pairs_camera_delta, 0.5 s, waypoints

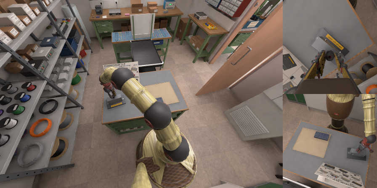R -311 19 1028, 0 53 85, -45 76 -47, 34. Base. Camera 1028, 0 -53 -85

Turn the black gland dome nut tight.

position x=+0 y=+1 z=+1 rotation rx=-0.6 ry=+3.5 rz=+5.5 grip=+11 | base forward=+0 left=+0 turn_left=+0.0
